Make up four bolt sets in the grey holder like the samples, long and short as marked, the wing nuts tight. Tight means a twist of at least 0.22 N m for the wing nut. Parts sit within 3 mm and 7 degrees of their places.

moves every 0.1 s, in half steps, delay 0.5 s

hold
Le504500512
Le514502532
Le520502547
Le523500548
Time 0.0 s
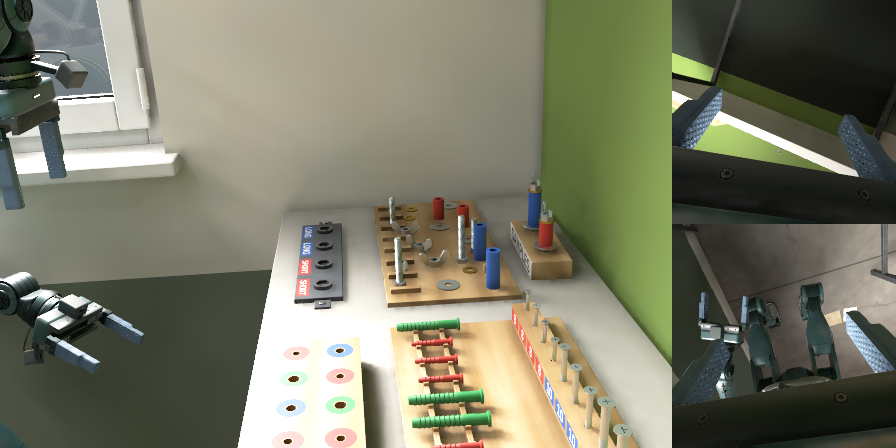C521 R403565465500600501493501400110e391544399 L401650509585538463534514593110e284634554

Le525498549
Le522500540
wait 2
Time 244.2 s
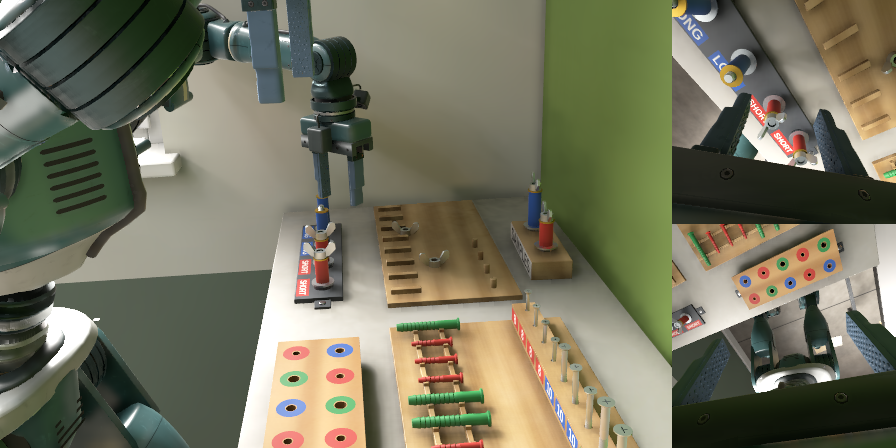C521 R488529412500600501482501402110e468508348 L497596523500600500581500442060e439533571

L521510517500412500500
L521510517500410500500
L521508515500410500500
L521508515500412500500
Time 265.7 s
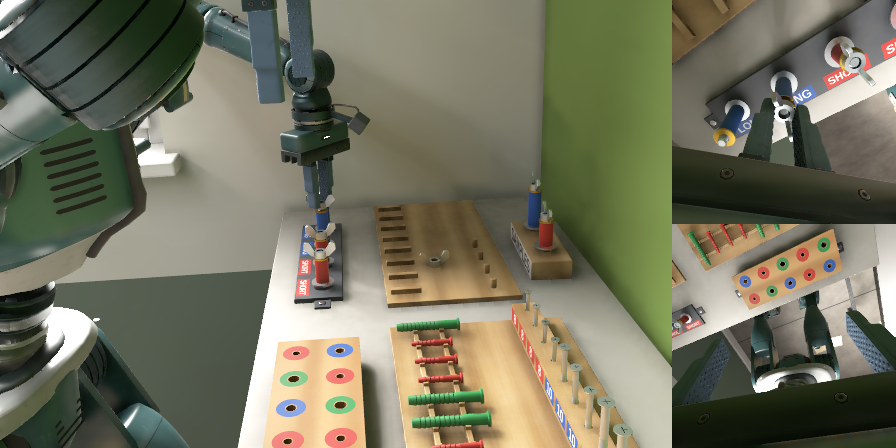C521 R488529412500600501482501402110e468508348 L487601534500600500430500429017e426520569

L502502500500602500500
L502502500500612500500
L502502500500612500500
L502500500500614500500e500508502
L502500500500614500500
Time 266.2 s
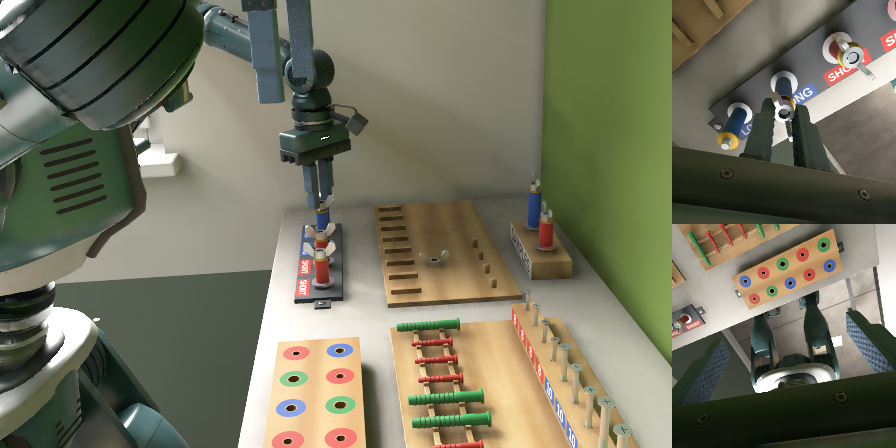C521 R488529412500600501482501402110e468508348 L487601534500600500415500447017e426520569

L502502500498614500500
L500502500498614500500
L500502500500614498500
L500502500500616498500
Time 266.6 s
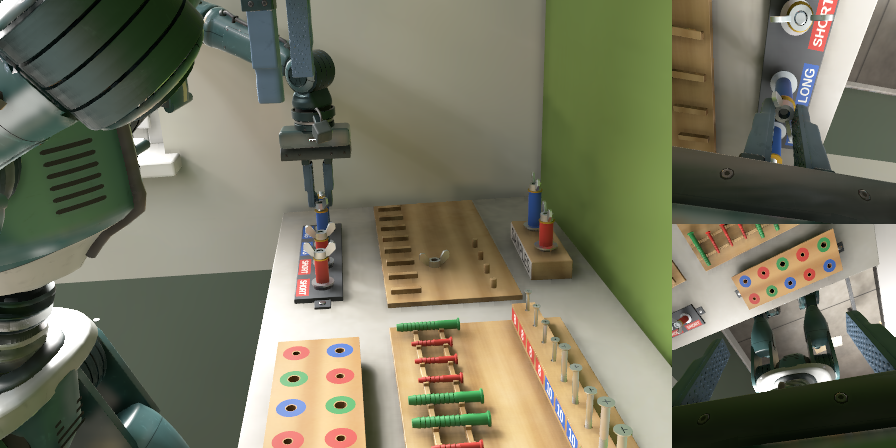C521 R488529412500600501482501402110e468508348 L487601534499600500404499526017e426520570

L500502500500614500500
L502502500500614500500e500508502
L502502500500614500500
L500500500500614500500
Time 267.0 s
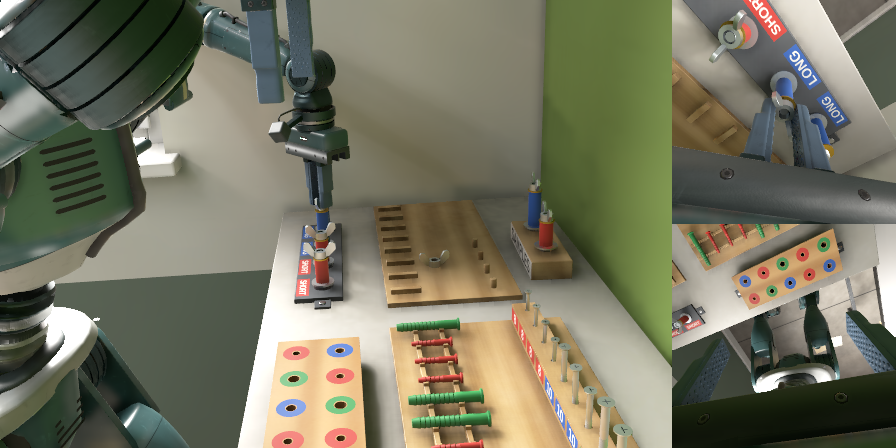C521 R488529412500600501482501402110e468508348 L487601535500600500455500589017e426520570

L500502500500614500500
L500502500500616500500
L500502500500614500500
L502502500500614498500
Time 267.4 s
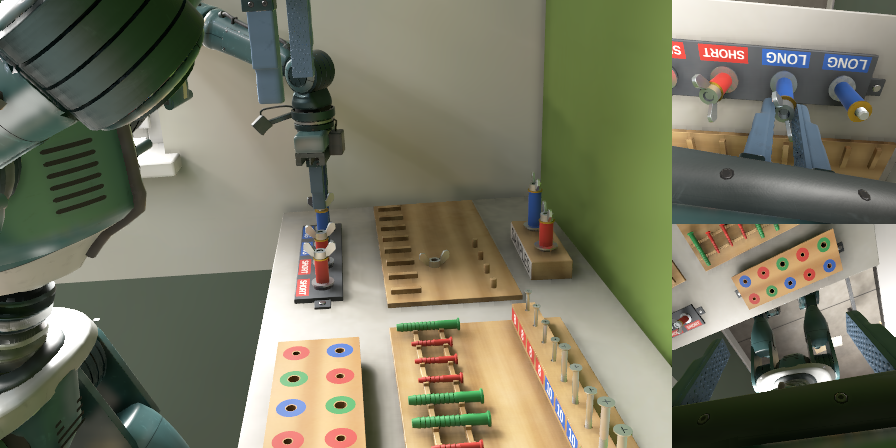C521 R488529412500600501482501402110e468508348 L487601534500600500536500593017e426521570

L502502500500614498500e498506502
L502500500500614498500
L502500500500614500500
L500500500500614500500
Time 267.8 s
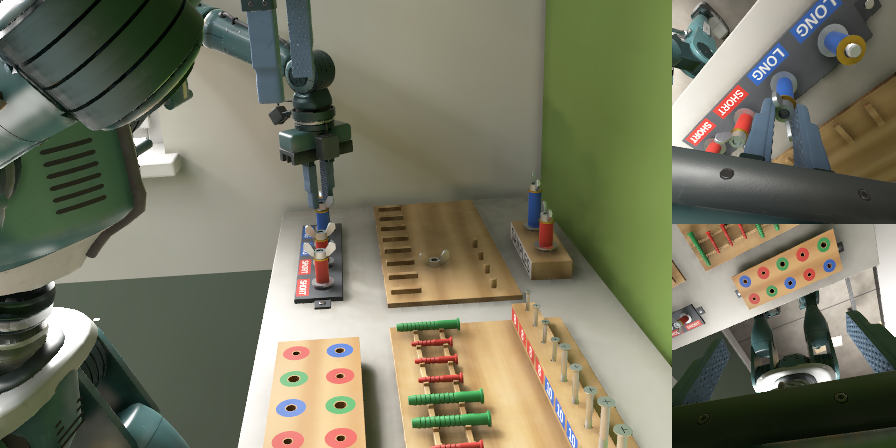C521 R488529412500600501482501402110e468508348 L487601534500600500593501536017e426521570

L500502500500614498500
L500502500500616498500
L500502500500614500500
L502500500500614500500e500508502
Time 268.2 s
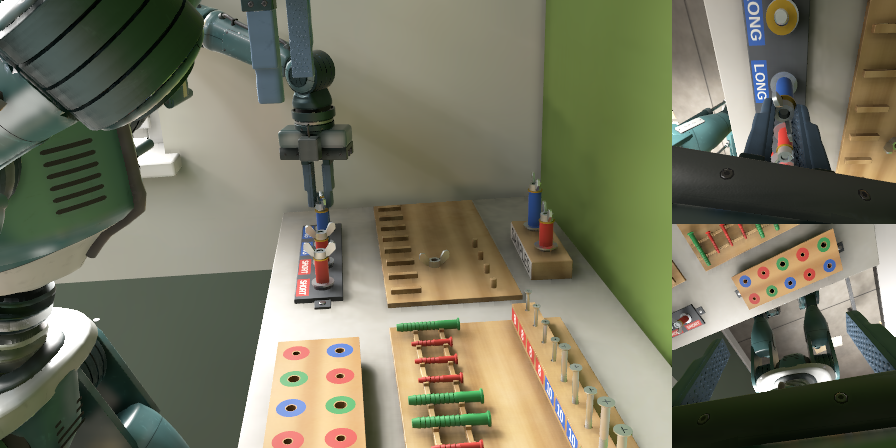C521 R488529412500600501482501402110e468508348 L487601534499600500589500455017e426522570

L502500500500614500500
L500500500500590498500
L500500500500546498500
hold
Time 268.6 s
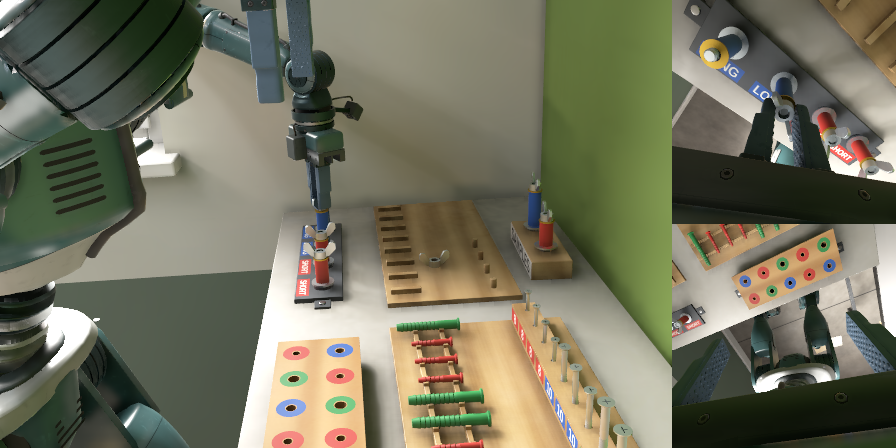C521 R488529412500600501482501402110e468508348 L487601534500600500526500403017e426522570

hold
L502500500500500500540
L502500500500500500540
L500500500500500500540
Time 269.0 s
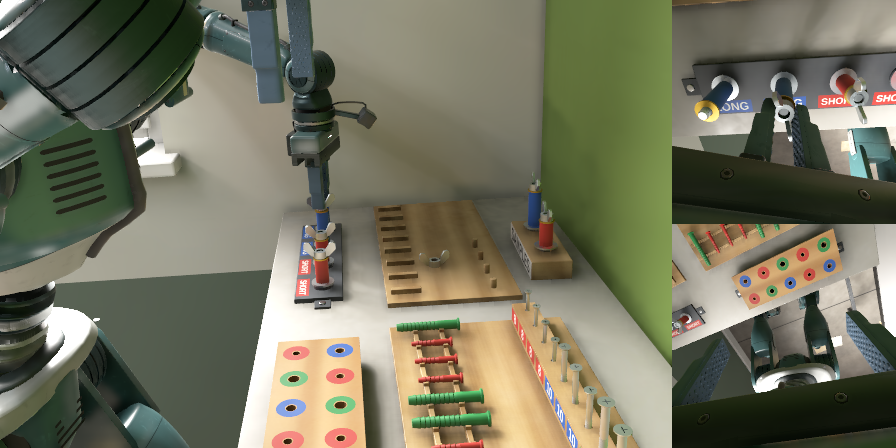C521 R488529412500600501482501402110e468508348 L487601534500600500466500406017e425522570

L500500500500500500532
hold
hold
hold
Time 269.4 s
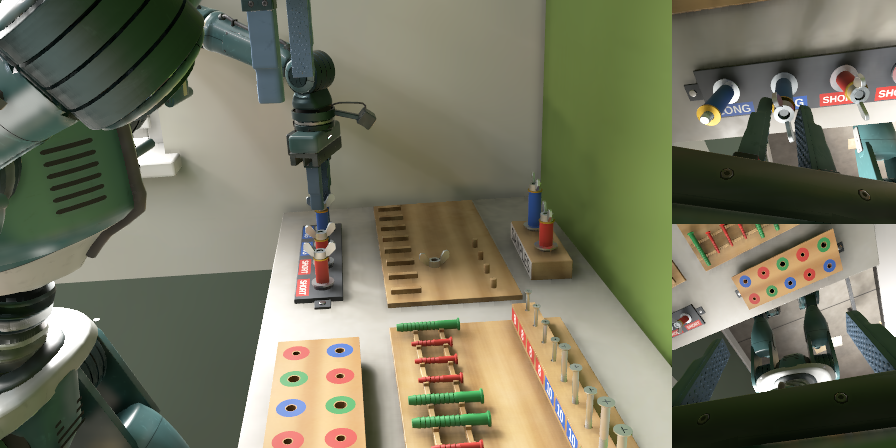C521 R488529412500600501482501402110e468508348 L487601534500600500465500406032e426522570

hold
L500500500500492500500
L500500500500452500500
L500500500500412500500
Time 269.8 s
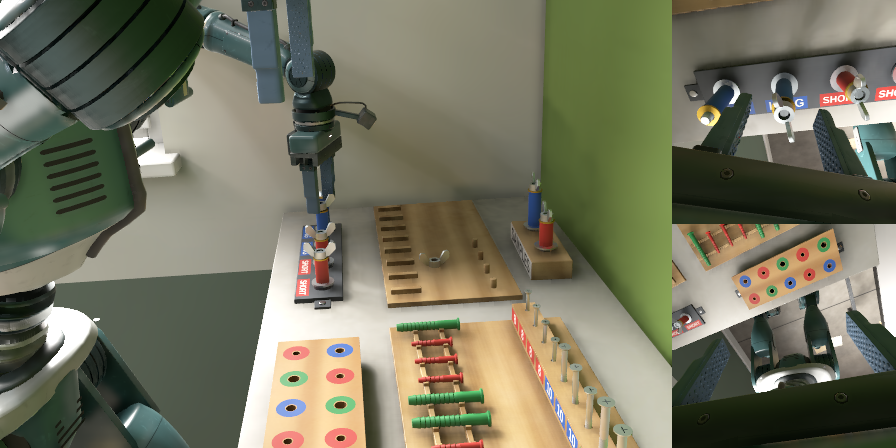C521 R488529412500600501482501402110e468508348 L487601534500600500465500406064e426522570

L500500500500390500500
L498502500500386500500
L498502502500386500500e498502500
L500500502500386500500
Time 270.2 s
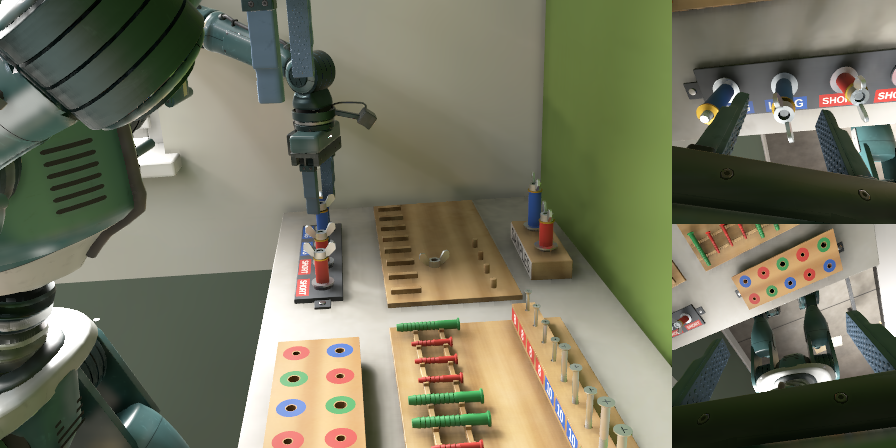C521 R488529412500600501482501402110e468508348 L487601534500600500479500402064e426522570

L500498500500386500500
L500500500500386500500
L500500500500386500500
L500500500500386500500
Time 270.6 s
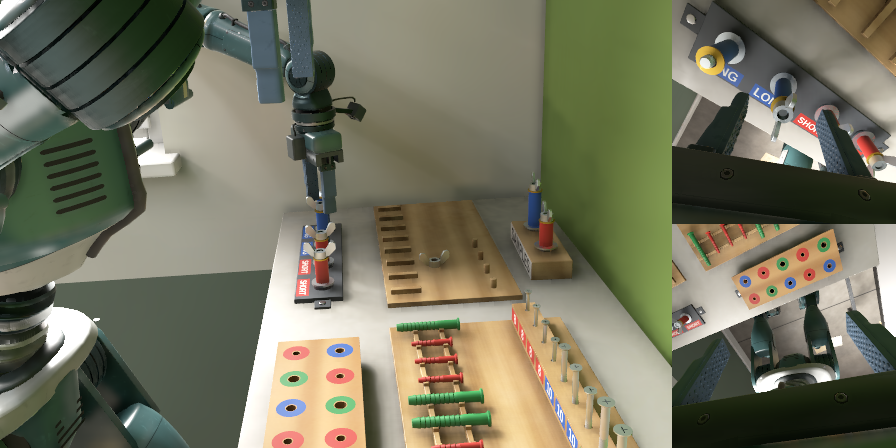C521 R488529412500600501482501402110e468508348 L487601534500600500556500417064e425522570

L500500500500386500500e500504502
L500500500500386500500
L502500500500386500500
L500500500500386500500
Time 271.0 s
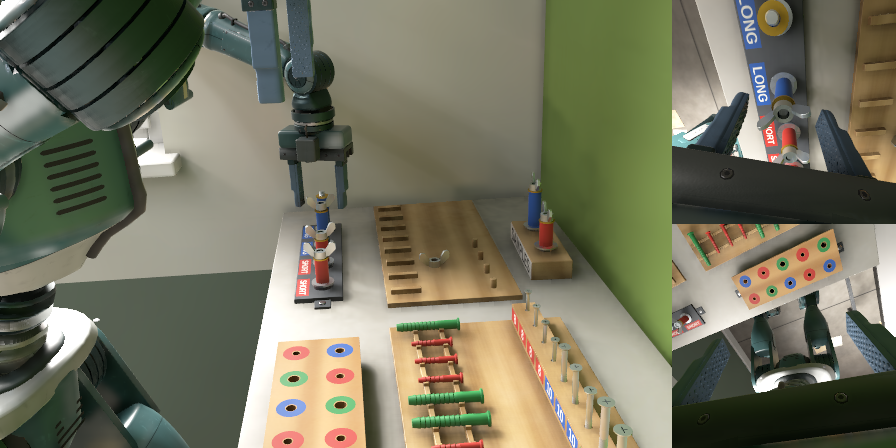C521 R488529412500600501482501402110e468508348 L487601535500600500599500487064e426521570

L500500500498386500500
L500500500498386500500
L500500500500386500500
L500500500500386500500e500504500
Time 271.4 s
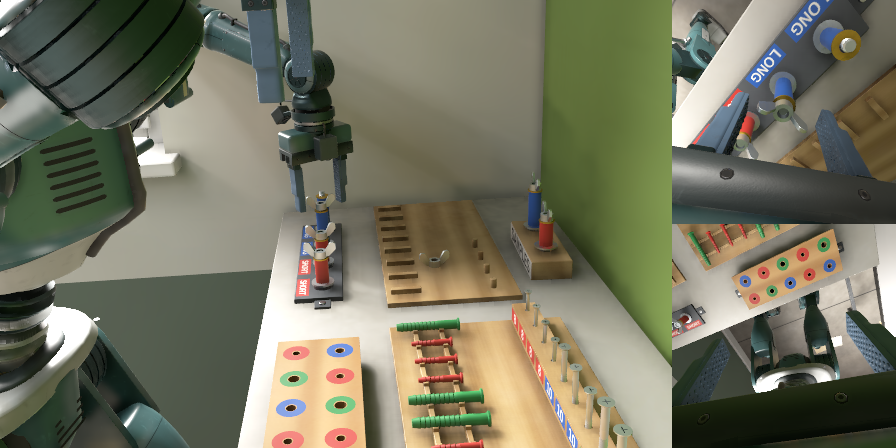C521 R488529412500600501482501402110e468508348 L487601535500600501576500565064e426521570

L500500500500386500500
L500500500500386500500
L500500500500388500500
L500500500500386500500
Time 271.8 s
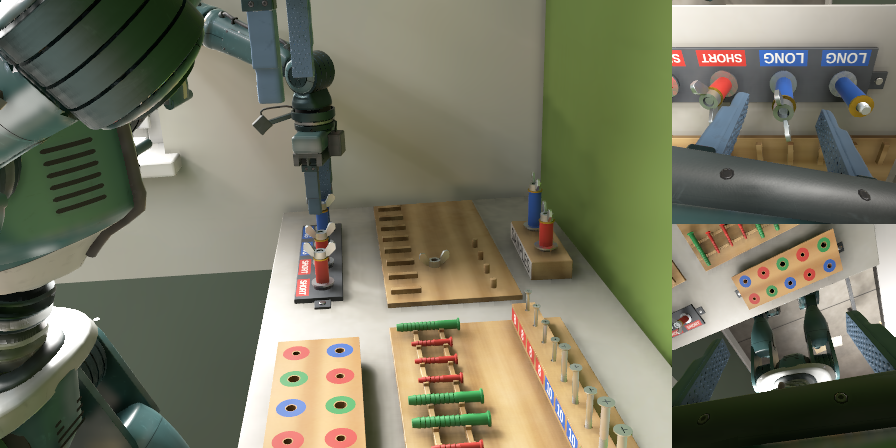C521 R488529412500600501482501402110e468508348 L487601535500600500503500600064e426520570

L500500500498386500500
L500500500498386500500
L500500500500386500500e498502502
L500500500500386500500
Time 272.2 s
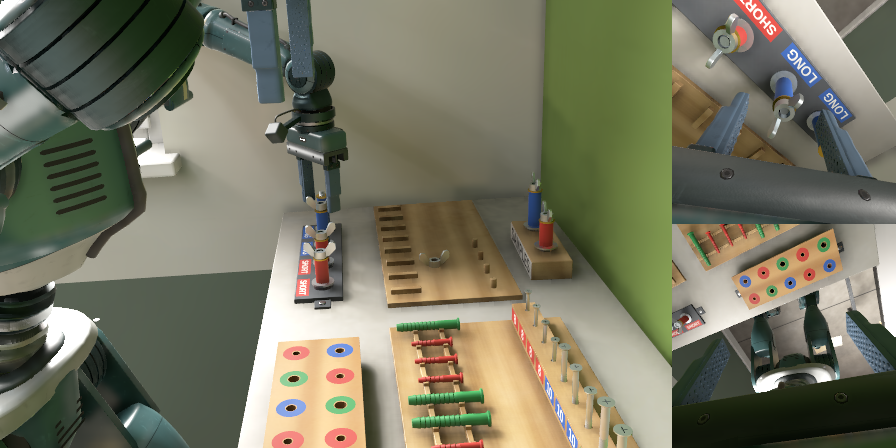C521 R488529412500600501482501402110e468508348 L487601535500600501428500569064e426521570

L500500498500388500500
L500500500500394500500
L498500500500432500500
L500500500500474500500
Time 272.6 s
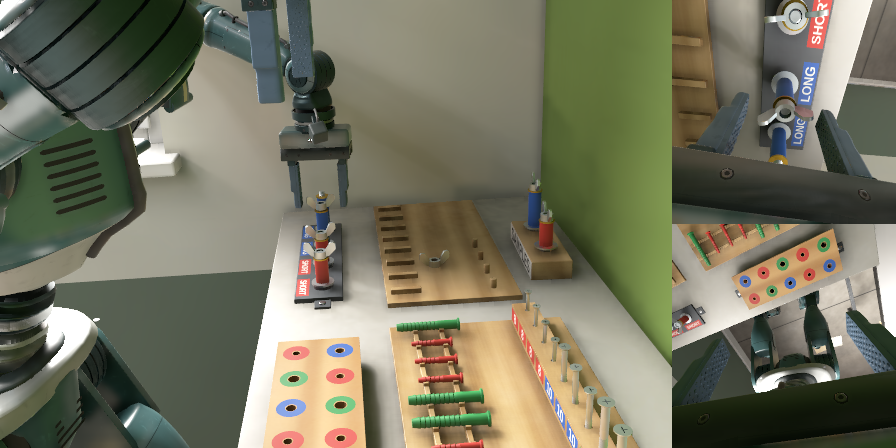C521 R488529412500600501482501402110e468508348 L487601535500600500400500492064e426520570

hold
hold
L500500500500500500460
L500500500500500500460
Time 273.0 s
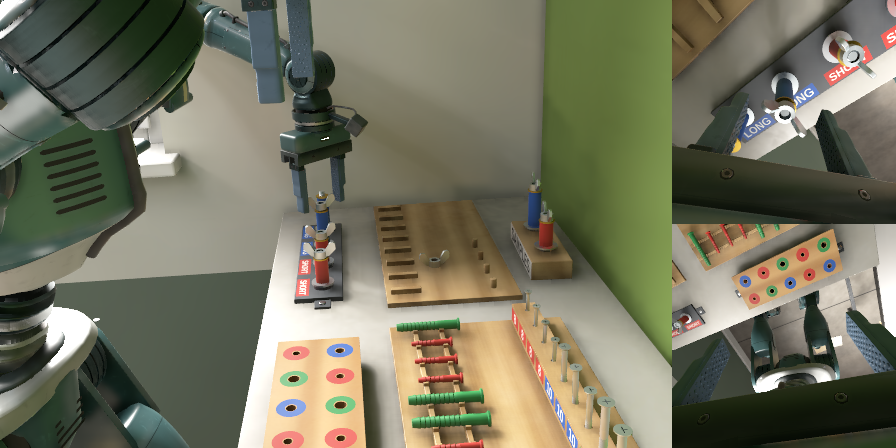C521 R488529412500600501482501402110e468508348 L487601535500600500429500430064e426520569

L500500500500500500460
L500500500500502500464
hold
L500500500500500500500
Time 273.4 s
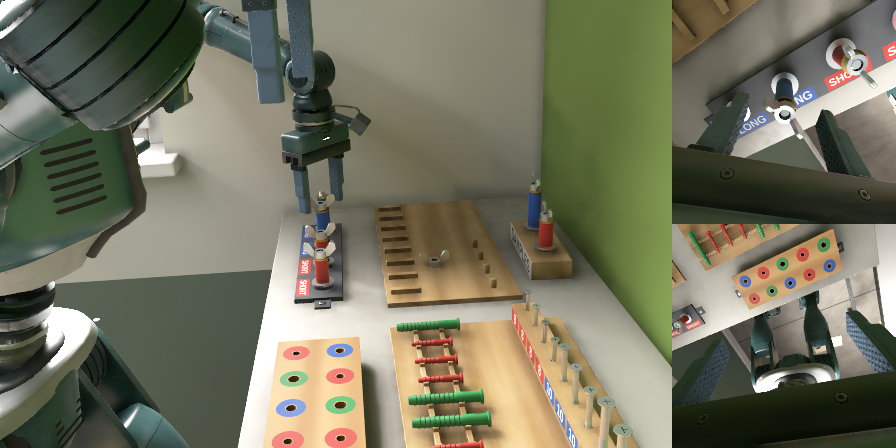C521 R488529412500600501482501402110e468508348 L487601535500600500430500428058e426520569

hold
hold
L500500500500508500500
L500500500500550500495
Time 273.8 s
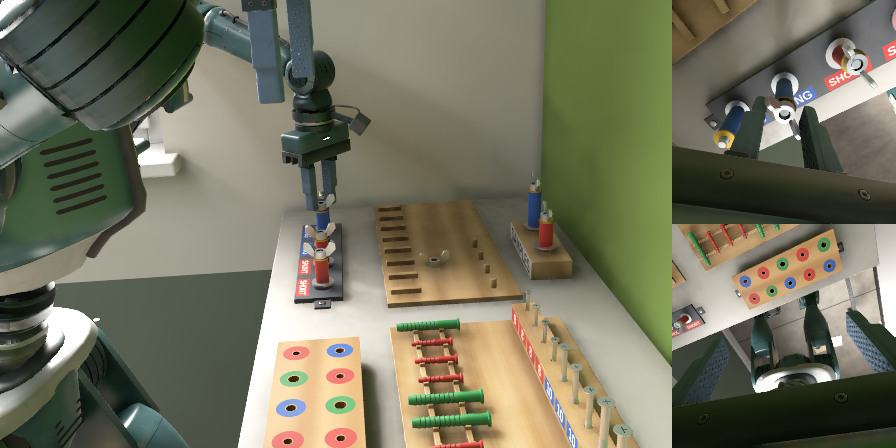C521 R488529412500600501482501402110e468508348 L487601535500600500430500429022e426520569

L500500500500594500500
L500500500500616500500e500508502
L500500500500622500500
L500500500500622500500
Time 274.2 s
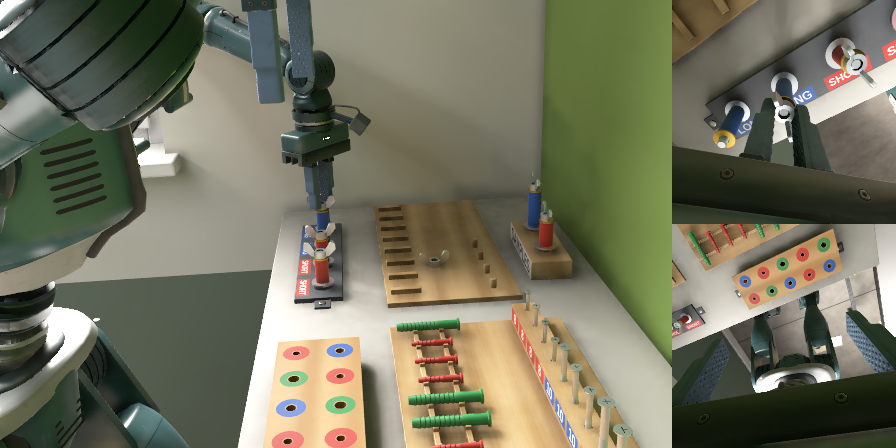C521 R488529412500600501482501402110e468508348 L487601534500600500429500430017e426520569

L500500500500622500500
L500500500500622498500
L500500500500622498500
L500500500500622500500
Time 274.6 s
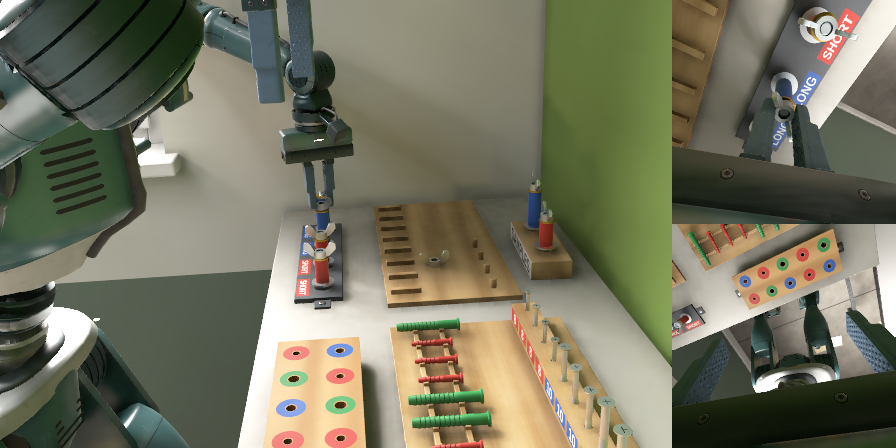C521 R488529412500600501482501402110e468508348 L487601534500600500400500500017e426521570

L502500500500622500500e500508502
L502500500500624500500
L500500500500624498500
L500500500500622498500
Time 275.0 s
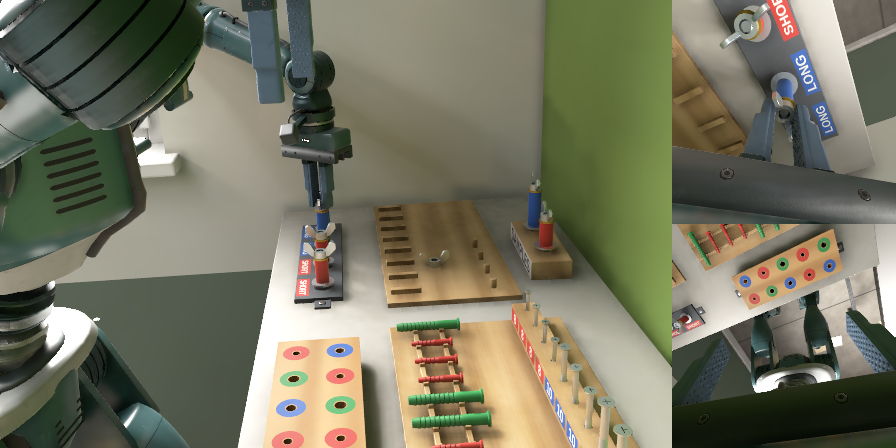C521 R488529412500600501482501402110e468508348 L487601534500600500437500578017e426520570

L500500500502622500500
L502500500502622500500
L502500500500622500500
L500500502500622498500e494504501
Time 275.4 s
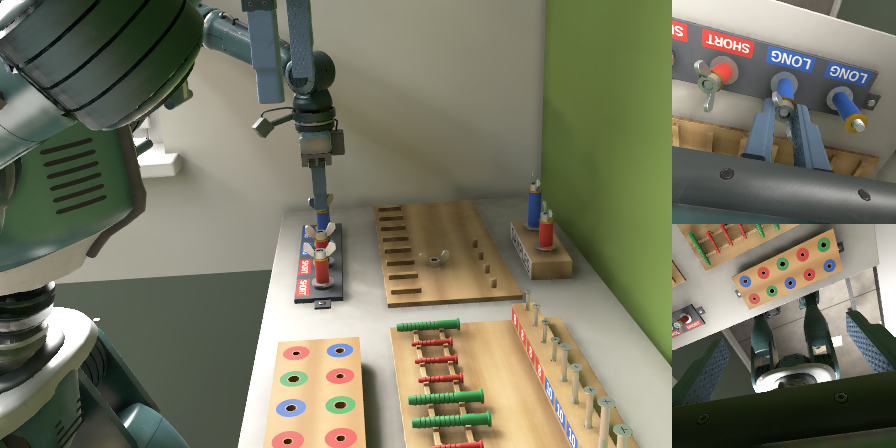C521 R488529412500600501482501402110e468508348 L487601534500600500522500598017e426521570

L500500500500622498500
L500500500500622500500
L500500500500622500500
L500500500500624500500
